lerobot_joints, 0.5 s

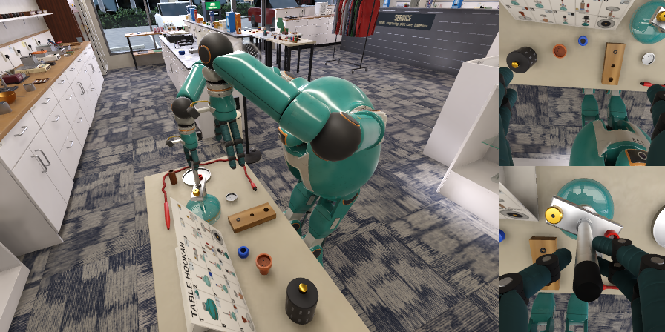R joints 123 47 -108 85 118 -70 139, 525 -102 286, 1 0 -100, 8 -100 0, 18, tips 0 -19 145, 12 18 147, -12 16 147. L joints 113 59 -57 88 -71 116 -29, 463 170 493, 0 0 -100, 0 -100 0, 126, tips 0 75 145, 12 -74 147, -12 -74 147. Torso joints 463. Base. Camera 615 698 818, -30 -76 -58, -92 40 -4
{"right_j1.pos": 123.1, "right_j2.pos": 46.7, "right_j3.pos": -108.1, "right_j4.pos": 85.5, "right_j5.pos": 117.7, "right_j6.pos": -69.9, "right_j7.pos": 139.5, "right_grip.pos": 15, "right_thumb_x.pos": 0.0, "right_thumb_y.pos": -18.7, "right_thumb_z.pos": 145.2, "right_index_x.pos": 11.5, "right_index_y.pos": 18.0, "right_index_z.pos": 147.1, "right_middle_x.pos": -11.5, "right_middle_y.pos": 15.6, "right_middle_z.pos": 146.9, "left_j1.pos": 112.7, "left_j2.pos": 58.8, "left_j3.pos": -57.0, "left_j4.pos": 87.5, "left_j5.pos": -71.3, "left_j6.pos": 115.6, "left_j7.pos": -29.2, "left_grip.pos": 100, "left_thumb_x.pos": 0.0, "left_thumb_y.pos": 75.1, "left_thumb_z.pos": 145.4, "left_index_x.pos": 11.5, "left_index_y.pos": -74.0, "left_index_z.pos": 146.6, "left_middle_x.pos": -11.5, "left_middle_y.pos": -74.0, "left_middle_z.pos": 146.6, "t1.pos": 463.2, "forward.pos": 0.0, "left.pos": 0.0, "turn_left.pos": 0.0}

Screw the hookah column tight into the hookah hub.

{"right_j1.pos": 118.3, "right_j2.pos": 48.3, "right_j3.pos": -100.2, "right_j4.pos": 86.2, "right_j5.pos": 112.1, "right_j6.pos": -74.4, "right_j7.pos": 75.5, "right_grip.pos": 24, "right_thumb_x.pos": 0.0, "right_thumb_y.pos": -23.6, "right_thumb_z.pos": 145.1, "right_index_x.pos": 11.5, "right_index_y.pos": 23.6, "right_index_z.pos": 146.3, "right_middle_x.pos": -11.5, "right_middle_y.pos": 22.9, "right_middle_z.pos": 146.2, "left_j1.pos": 112.8, "left_j2.pos": 58.9, "left_j3.pos": -56.9, "left_j4.pos": 87.6, "left_j5.pos": -71.3, "left_j6.pos": 115.6, "left_j7.pos": -29.1, "left_grip.pos": 100, "left_thumb_x.pos": 0.0, "left_thumb_y.pos": 75.1, "left_thumb_z.pos": 145.4, "left_index_x.pos": 11.5, "left_index_y.pos": -74.0, "left_index_z.pos": 146.6, "left_middle_x.pos": -11.5, "left_middle_y.pos": -74.0, "left_middle_z.pos": 146.6, "t1.pos": 462.8, "forward.pos": 0.2, "left.pos": 0.0, "turn_left.pos": 0.0}
